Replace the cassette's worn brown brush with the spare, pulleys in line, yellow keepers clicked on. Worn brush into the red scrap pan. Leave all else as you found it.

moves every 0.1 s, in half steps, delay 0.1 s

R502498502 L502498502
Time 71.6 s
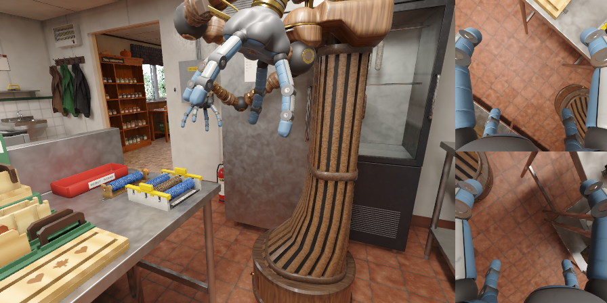C515 R461550581494592461402503522196t500390679i609500679m500609679r391500679e524530681 L502510363464593491419474553196t500610679i610500679m500390679r390500679e474448457

R502500502
L504498502
Re502496498 Le496500502
hold
Re504494498 Le496496502
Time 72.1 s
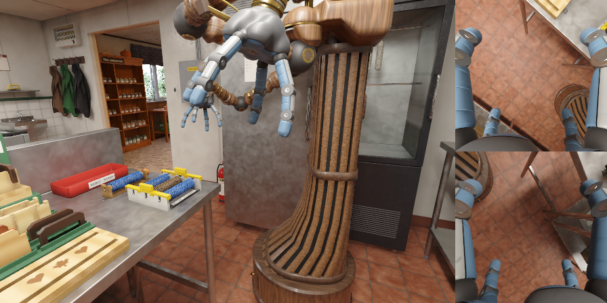C515 R461550581494592461402503522196t500390679i609500679m500609679r391500679e524530681 L502510363464593491419474553196t500610679i610500679m500390679r390500679e474448457

Re506492498 Le496494502
Re508488497 L502498502e496490502
Re508490497 Le496492502
Re508488497 Le494492502
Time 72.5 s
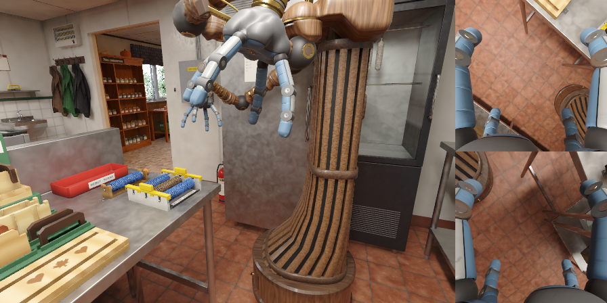C515 R461550581495592461402503522196t500390679i609500679m500609679r391500679e526528681 L502510363464593491419474553196t500610679i610500679m500390679r390500679e474446457

Re510486497 Le494490502
Re510484495 Le494488502
Re512484495 L504500502e496486502
Re512482497 Le496486502
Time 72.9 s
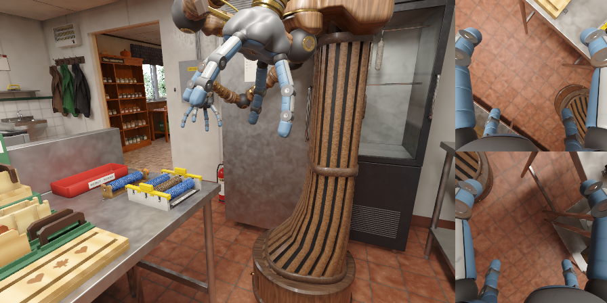C515 R461550581495592461402503522196t500390679i609500679m500609679r391500679e528525681 L502510363464593491419474553196t500610679i610500679m500390679r390500679e473443457

R504500502e512480497 Le494486502
Re514480495 Le494486502
Re513478493 Le494484502
Re514476495 Le496484502
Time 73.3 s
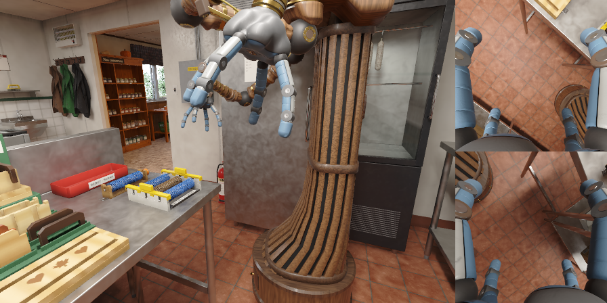C515 R461550581495592461402503522196t500390679i609500679m500609679r391500679e531521680 L502510363464593491419474553196t500610679i610500679m500390679r390500679e472439456

Re514476495 Le496484502
Re511476493 Le496484502
Re511476493 Le496484502
Re511476493 Le496486502
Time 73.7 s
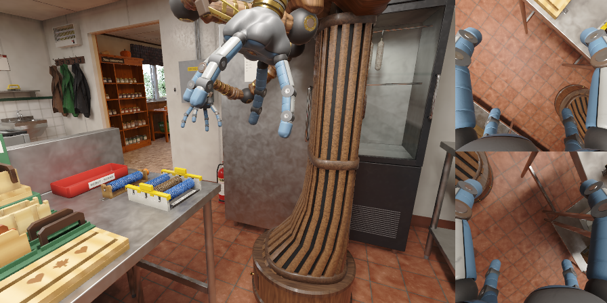C515 R461550581495592461402503522196t500390679i609500679m500609679r391500679e535516679 L502510363464593491419474553196t500610679i610500679m500390679r390500679e472435455

Re511474493 Le496484502
Re511474493 Le498482502
Re511474493 Le498484502
Re509474493 Le498486502
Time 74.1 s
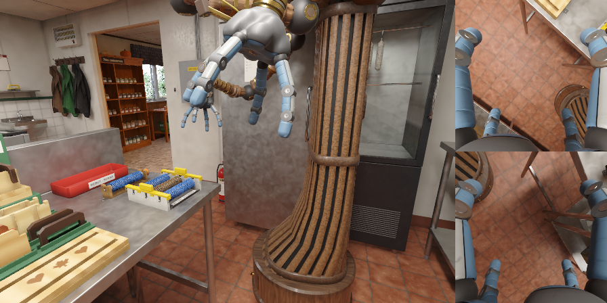C515 R461550581495592461402503522196t500390679i609500679m500609679r391500679e538511678 L502510363464593491419474553196t500610679i610500679m500390679r390500679e472431455

R502498502e509474491 Le498484502
Re509472491 Le498484502
Re509470491 Le498484502
Re509470491 Le500482502
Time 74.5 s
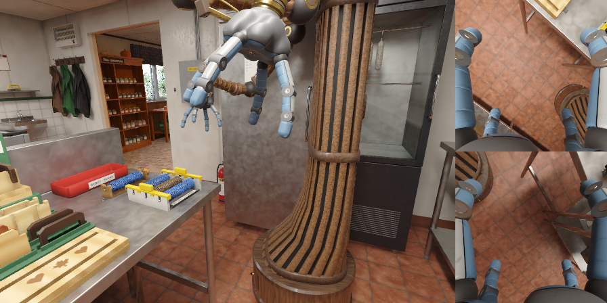C515 R461550581495592461402503522196t500390679i609500679m500609679r391500679e541505677 L502510363464593491419474553196t500610679i610500679m500390679r390500679e472427454

Re507470491 Le500482502
Re507470491 Le500482502
Re507470491 Le500482502
Re505472492 Le500484502
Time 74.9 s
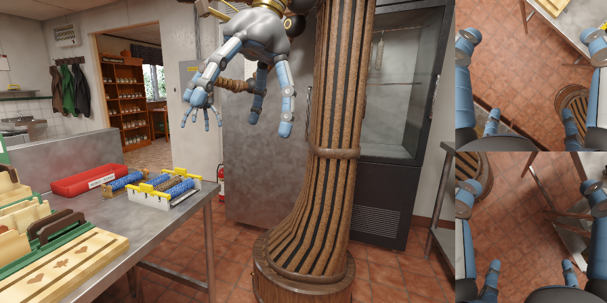C515 R461550581495592461402504522196t500390679i609500679m500609679r391500679e544499675 L502510363464593491419474553196t500610679i610500679m500390679r390500679e472423454

Re503476494 Le500488502
R504496502e501480494 Le500490502
Re500482494 L502494502e500492504
Re500484494 Le500492504
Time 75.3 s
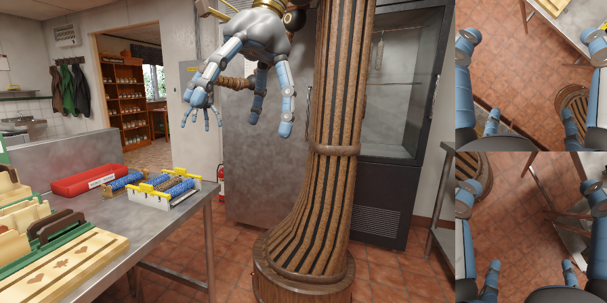C515 R461550581495592461402503522196t500390679i609500679m500609679r391500679e546494674 L502510363464593491419474553196t500610679i610500679m500390679r390500679e473420453

hold
Re498490496 Le500496502
hold
hold
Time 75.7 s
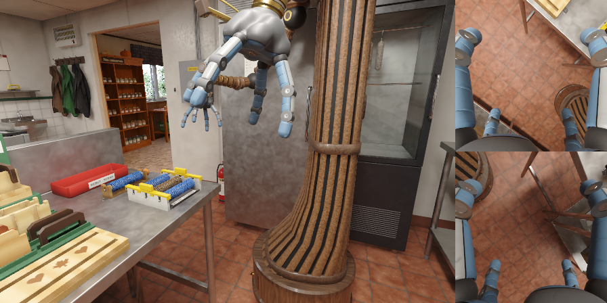C515 R461550581494592461402503522196t500390679i609500679m500609679r391500679e546491673 L502510363464593491419474553196t500610679i610500679m500390679r390500679e473418453

hold
hold
hold
R500492506498504498500t500502500i498500500m500498500r502500500 L501498516500504502500t500498500i498500500m500502500r502500500
R499486512496508496500t500508500i492500500m500492500r507500500 L499504532502508502500t500492500i492500500m500508500r508500500
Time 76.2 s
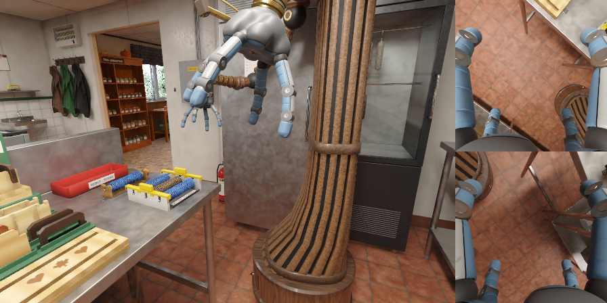C515 R461550581495592461403504522196t500391679i609500679m500609679r391500679e547491673 L502510363464593491420474553196t500610679i610500679m500390679r390500679e473418453

R496480522492512495500t500512500i488500500m500488500r512500500 L493510555502514502500t500488500i488500500m500512500r512500500
R493478531487518493500t500510500i489500500m500489500r511500500 L488514573504522504500t500490500i489500500m500511500r511500500e487504533
R491482537485522491500t500507500i489500500m500489500r511500500 L485518590506526505500t500492500i489500500m500511500r511500500
R487490541483526491500t500505500i489500500m500489500r511500500 L486520599507528507500t500495500i489500500m500511500r511500500
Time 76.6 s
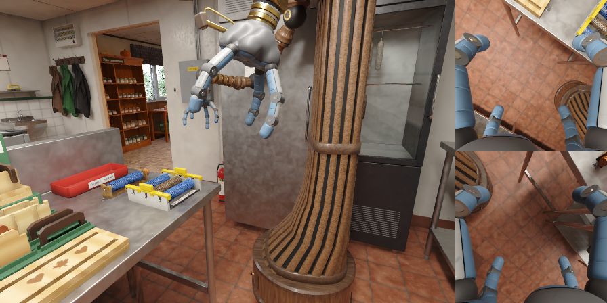C515 R459546585494590456406510532173t500403679i596500679m500596679r404500679e550492674 L499513376461592498428471562174t500597679i596500679m500404679r404500679e471419458

R504496502500500500500t500505500i489500500m500489500r511500500 L512488473498492498500t500495500i489500500m500511500r511500500e503494490
R504496502t500506500i489500500m500489500r511500500 Lt500494500i489500500m500511500r511500500e509484469
Rt500508500i489500500m500489500r511500500 Lt500492500i489500500m500511500r511500500
Rt500508500i489500500m500489500r511500500 Lt500492500i488500500m500512500r511500500
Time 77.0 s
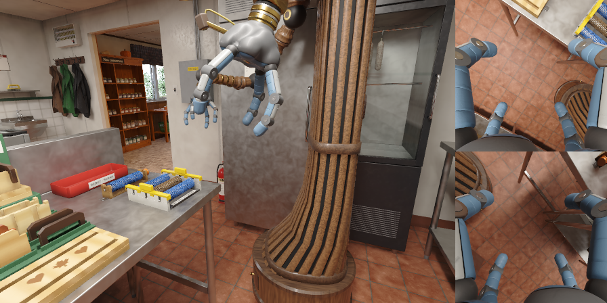C515 R459546585494590456406510532155t500410679i584500679m500584679r416500679e550491674 L500513375461592497427471562155t500590679i584500679m500416679r416500679e471419458

Rt500509500i489500500m500489500r511500500 Lt500491500i488500500m500512500r512500500
Rt500509500i489500500m500489500r511500500 Lt500491500i488500500m500512500r512500500
Rt500509500i488500500m500488500r512500500 Lt500491500i488500500m500512500r512500500
Rt500509500i488500500m500488500r512500500 Lt500491500i488500500m500512500r512500500
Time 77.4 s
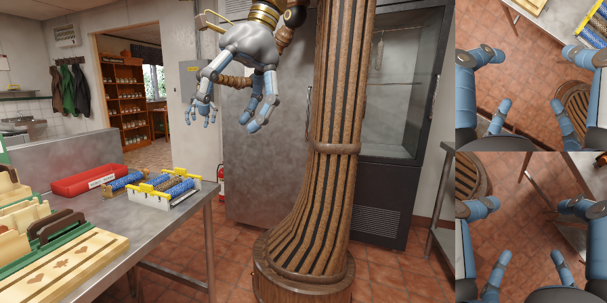C515 R459546585494590456406510532126t500423679i568500679m500568679r431500679e550491674 L499513375461592497427471562126t500577679i568500679m500432679r432500679e471419459

Rt500509500i488500500m500488500r512500500 Lt500491500i488500500m500512500r512500500
Rt500511500i487500500m500487500r513500500 Lt500489500i488500500m500512500r512500500
Rt500512500i487500500m500487500r513500500 Lt500488500i487500500m500513500r513500500
Rt500512500i487500500m500487500r513500500 Lt500488500i487500500m500513500r513500500
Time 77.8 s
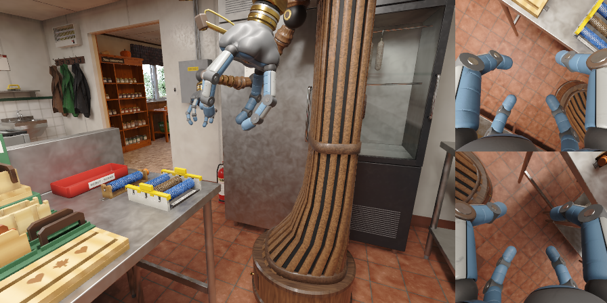C515 R459546585494590456406510532098t500435679i553500679m500553679r447500679e550491674 L500513375461592497427471562098t500564679i553500679m500447679r447500679e471419459

Rt500513500i487500500m500487500r513500500 Lt500487500i487500500m500513500r513500500
Rt500513499i487500499m500487499r513500499 Lt500487500i487500500m500513500r513500500
Rt500513499i486500499m500486499r514500499 Lt500487500i487500500m500513500r513500500
Rt500513500i494500500m500494500r506500500 Lt500487499i487500499m500513499r513500499
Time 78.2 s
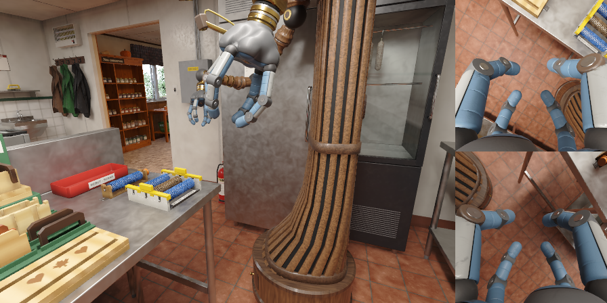C515 R459546585494590456406510532070t500450679i539500679m500539679r460500679e550491674 L499513375461592497427471562069t500550679i539500679m500461679r461500679e471419459

Rt500512500i495500500m500495500r505500500 Lt500487499i486500499m500514499r514500499
Rt500512500r503500500 Lt500488500i487500500m500513500r513500500
Rt500505498i489500496m500489496r511500496 Lt500489500i489500500m500511500r512500500
Rt500517490i470500484m500470484r530500484 Lt500489500i494500499m500506499r506500499
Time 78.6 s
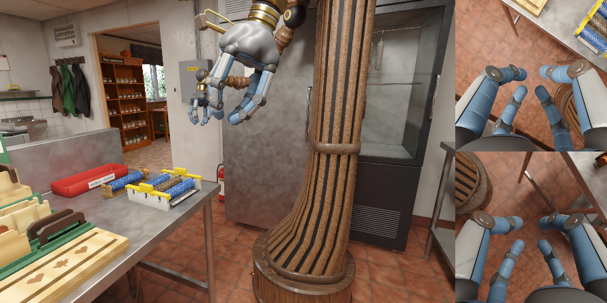C515 R459546585494590456406510532043t500468679i530500679m500530679r470500679e550491674 L499513375461592497427471562033t500531679i522500680m500478680r478500680e471419459

Rt500502499i497500499m500497499r503500499 Lt500488500i496500499m500504499r504500499
Rt500511496i489500494m500489494r511500494 Lt500496500r503500499
Rt500491506i517500508m500517508r483500508 Lt500490494i481500490m500519490r519500490
Rt500494504 Lt500497500i499500500m500501500r501500500
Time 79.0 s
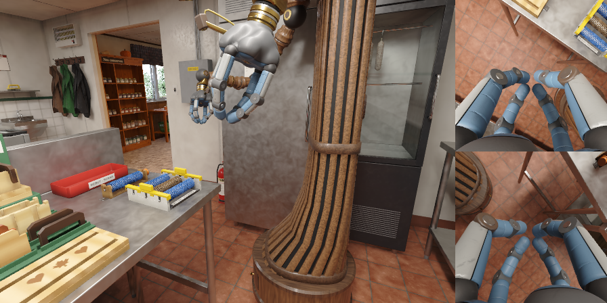C515 R459546585494590456406510532017t500478674i515500672m500515672r485500672e550491674 L499513375461592497427471562016t500520679i516500678m500484678r485500678e471419459

Lt500493497i491500495m500509495r508500495 B501499502
Rm500505502r495500502 Lt500489494i484499490m500517489r516499490 B503497507
Lt500500502i505499503m500496502r495499503 B506494515
Lt500502501i502499501m500499500r498499501 B510491522
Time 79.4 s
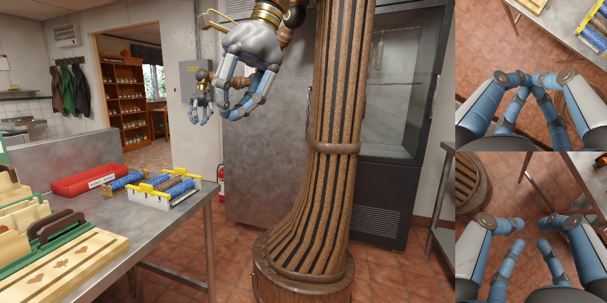C515 R458546584495590456405510530040t500470679i529500679m500529679r471500679e549492675 L502513374461592497426471561005t500514676i509501675m500490676r491501675e471419458

Lt500503502i506499503m500495502r494499503 B514488529
Lt500500501 B517485536
B520482544
Lm500499501 B522479550
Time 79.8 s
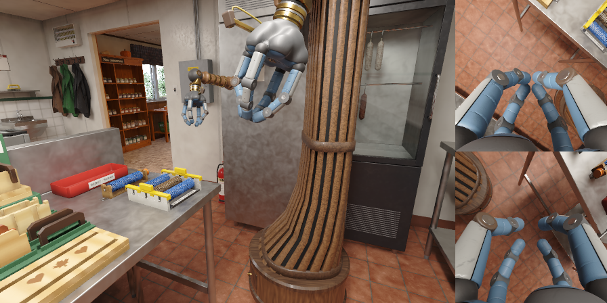C515 R451546576499590456403510521040t500470679i530500679m500529679r471500679e534491675 L514513372462592493421471553012t500516679i515500679m500485678r485500678e476419453

B525477555
B528476560
B531474566
B533472571
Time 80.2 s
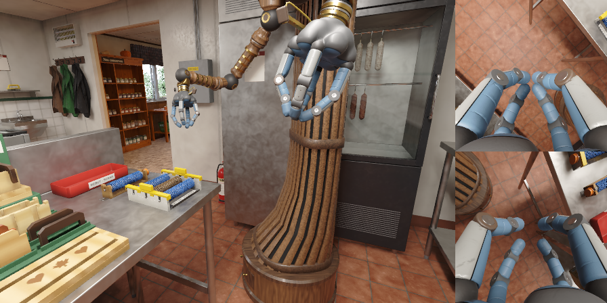C515 R441546561507590456401510503040t500470679i530500679m500529679r471500679e506491673 L539512371464592486412471539012t500516679i516500679m500484679r485500679e486419445

B534470574
B536469577
B537469579
B538468581
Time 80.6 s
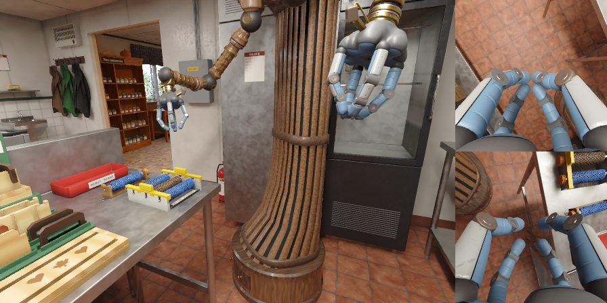C515 R431546538517590459402510480040t500470679i530500679m500529679r471500679e469491663 L570513376468592478406471517012t500516679i516500679m500484679r485500679e501419436

B538468582
B538467583
B538468582
B538468581
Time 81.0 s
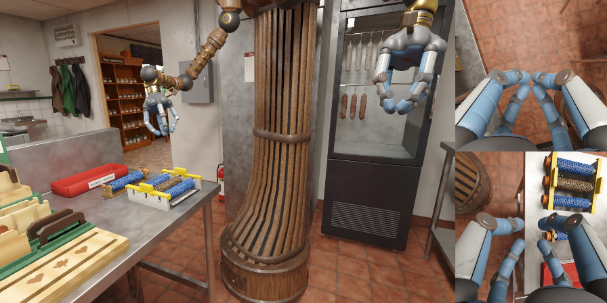C515 R426546511527590465410510457040t500470679i530500679m500529679r471500679e433491642 L602513390474592471405471493012t500515679i516500679m500484679r484500679e520419430

B537469579
B536469576
B534471573
B532472570
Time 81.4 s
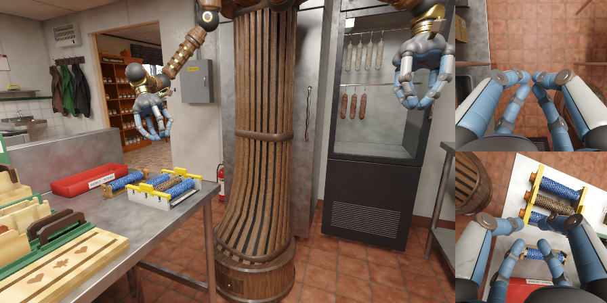C515 R428546486535590472423510437040t500470679i530500679m500529679r471500679e403491614 L628513409482592466409471471012t500515679i516500679m500484679r484500679e539419429

B530474565
B528475560
B525478555
B522480549
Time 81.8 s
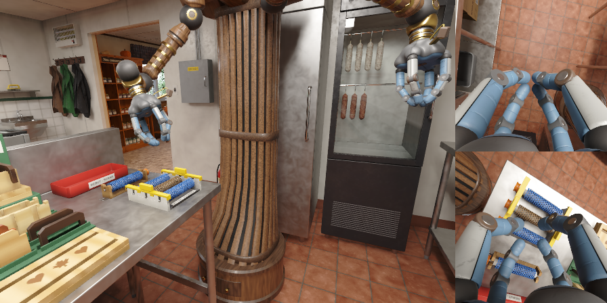C515 R434546468539590479436510424040t500470679i530500679m500529679r471500679e384491585 L643513427488592463415471455012t500515679i516500679m500484679r484500679e555419432

B519483542
B516485536
B513488529
B510491521
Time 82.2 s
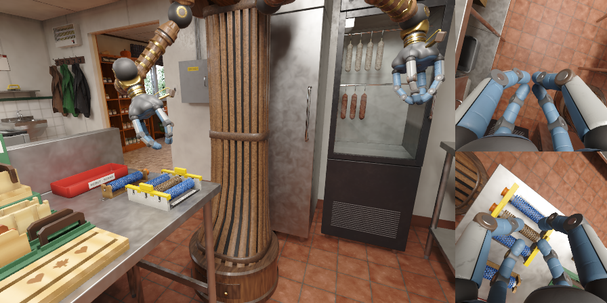C515 R441546454542590484447510416040t500470679i530500679m500529679r471500679e375491565 L654513444494592462423471443012t500515679i516500679m500484679r484500679e565419436

B506494513
B502497506
hold
hold
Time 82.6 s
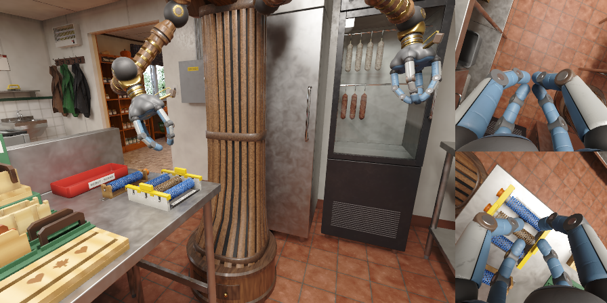C515 R442546451542590486450510414040t500470679i530500679m500529679r471500679e373491558 L656513449495592461425471441012t500515679i516500679m500484679r484500679e568419437

hold
hold
L496498500
hold
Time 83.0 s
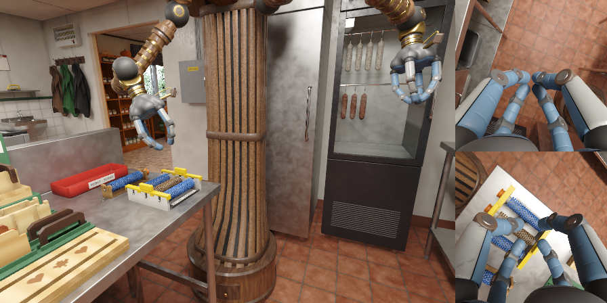C515 R442546451542590486450510414040t500470679i530500679m500529679r471500679e373491558 L656513449495592461425471441012t500515679i516500679m500484679r484500679e568419437

hold
hold
hold
R492498503500504498500 L486500503500504500500
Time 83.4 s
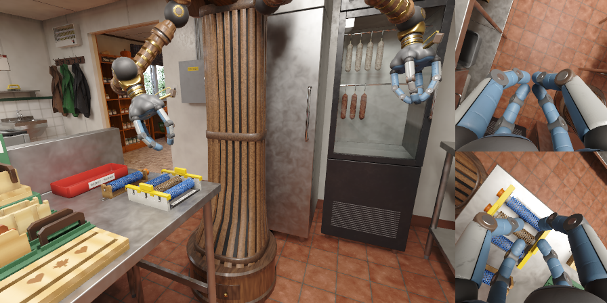C515 R442546451542590486450510414040t500470679i530500679m500529679r471500679e373491558 L656513448495592461425471441012t500515679i516500679m500484679r484500679e568419437

R484500501501508494500 L470504502498508502500
R472500500503514490500 L446510504498514504500
R462502501505520488500 L428516506496520504500
R452502502507524483500 L412520503497524506500e455510496
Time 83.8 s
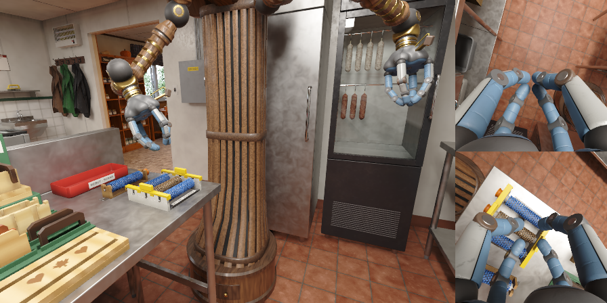C515 R438546451546588484444514418040t500470679i530500679m500529679r471500679e373493560 L647515449490592461421469448012t500515679i516500679m500484679r484500679e564421437

R448500500506526481500 L402520504497526508500e450510496
R448502500506528481500 L400522504497528508500e442514497
R448502500506530481500 L398524504495530508500e440518499
R446506498506530481500 L400524502495530508500e440518501
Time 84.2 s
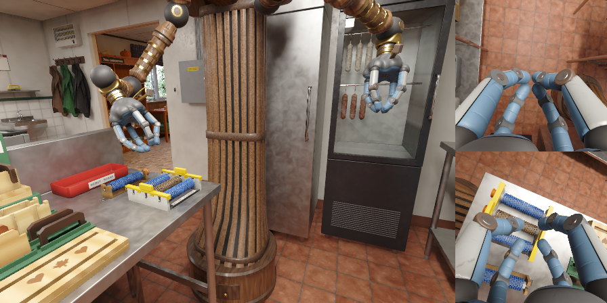C515 R429546450553582479433525430040t500470679i530500679m500529679r471500679e374496568 L628519449480590462414465463012t500515679i516500679m500484679r484500679e553424436

R446514500506528481500 L400524504497528508500e438516503
R448526500506528481500 L398522502497528508500e436512505
R448538500506528481500 L400522502497530508500
R452546500505526484500 L400522502497530508500
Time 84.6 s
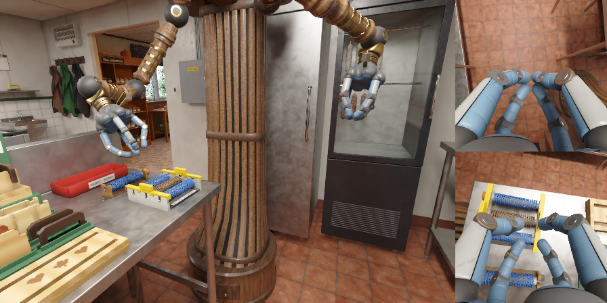C515 R416551449559575470423541451040t500470679i530500679m500529679r471500679e377500574 L603525449465587465410459486012t500515679i516500679m500484679r484500679e540427437

R460546501505522488500 L398524504497528508500
R472534502503516492500 L400522504495528508500e433508514
R482522503501510494500 L400522502495530508500e433504516
R490510503502506498500 L400524502497530508500e429506520
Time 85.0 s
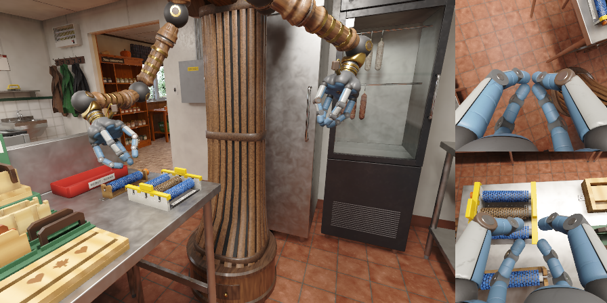C515 R408559448562570464422550463040t500470679i530500679m500529679r471500679e382503577 L580530449454584471412454507012t500515679i516500679m500484679r484500679e525431439

L400524502497528508500
L400522502497528508500
L400524502497528508500
L400524502497528508500e432502530
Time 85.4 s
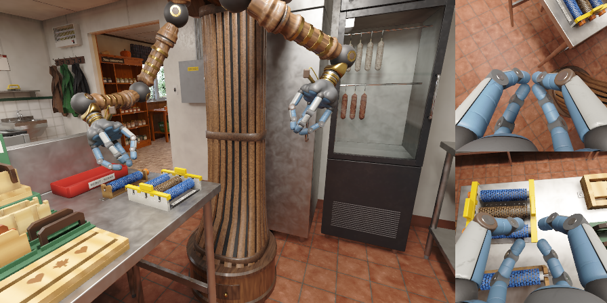C515 R407560448561570463421551465040t500470679i530500679m500529679r471500679e382503577 L557536449444580481418449527012t500515679i516500679m500484679r484500679e509433445

L400522502497528508500e434496530
R502498502 L400522502495528508500e434494532
L400524500495528508500e435498536
L400524500497528506500e437498539
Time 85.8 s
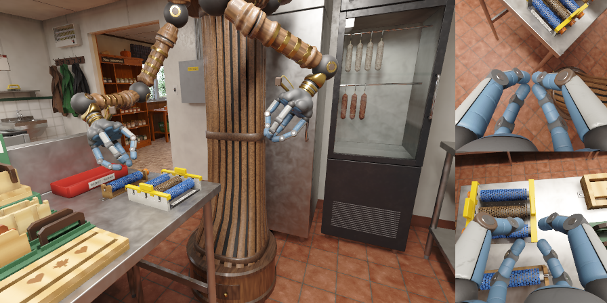C515 R407560448561570463421551465040t500470679i530500679m500529679r471500679e382503577 L534541450436576491429446546012t500515679i516500679m500484679r484500679e494433451

L400524500497528506500e441496539
L402522500495528508500
L402522502495528508500
L402524502497528506500
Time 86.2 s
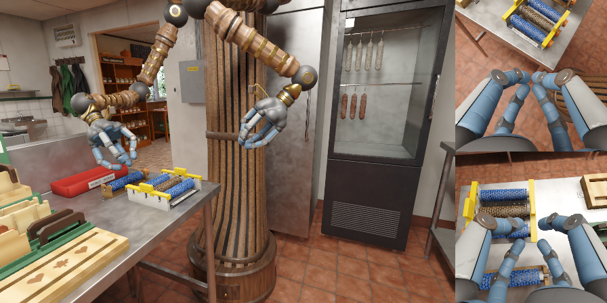C515 R407560448561570463421551465040t500470679i530500679m500529679r471500679e382503577 L511547450431573504444444561012t500515679i516500679m500484679r484500679e481432460

L400524500497528506500e457498538
L400524500495528508500e463500535
L402522500495528508500e465506537
L402522500497528506500e469506535
